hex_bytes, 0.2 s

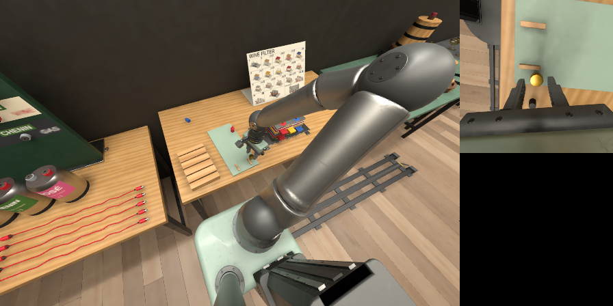R 108 627 415, 0 100 0, -63 0 78, 37. Base. Camera 677, 0 83 56, 100 0 0

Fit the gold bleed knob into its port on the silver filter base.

7FD8058D38007FF80CA8C800800800
